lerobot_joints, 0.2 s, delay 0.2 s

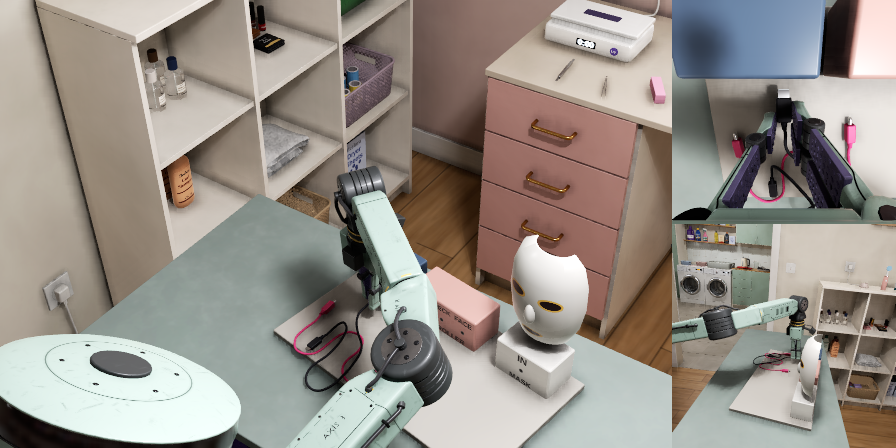R joints 23 110 -94 71 -74 91 61, 837 143 884, 8 -2 -100, -23 -97 0, 16. Torso joints 554. Base. Camera -252 -547 2091, 64 45 -63, 54 -84 -4
{"j1.pos": 22.6, "j2.pos": 110.4, "j3.pos": -93.7, "j4.pos": 70.7, "j5.pos": -73.8, "j6.pos": 90.8, "j7.pos": 61.2, "grip.pos": 13, "t1.pos": 554.1, "forward.pos": 0.0, "left.pos": 0.0, "turn_left.pos": 0.0}

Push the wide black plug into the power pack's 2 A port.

{"j1.pos": 21.4, "j2.pos": 109.9, "j3.pos": -94.3, "j4.pos": 67.6, "j5.pos": -74.2, "j6.pos": 91.1, "j7.pos": 59.2, "grip.pos": 0, "t1.pos": 554.1, "forward.pos": -0.2, "left.pos": 0.1, "turn_left.pos": 0.0}
